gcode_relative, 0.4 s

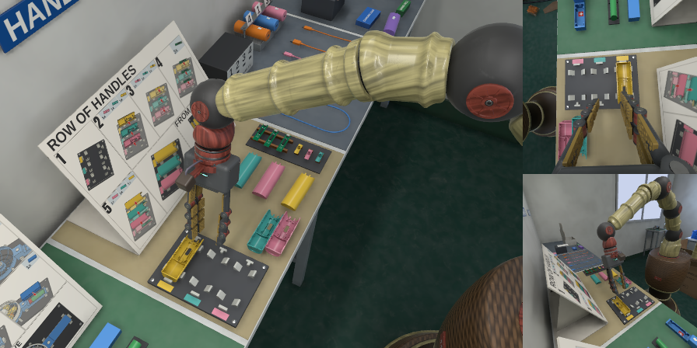R 723 -47 71, 2 31 -95, 97 -25 -6, 44. Camera 536 403 864, 11 -61 -79, -98 -21 2

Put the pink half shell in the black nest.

G91 G1 X-62.6 Y-56.2 Z-6.2 A-10.6 B8.8 C0.2 S16.1
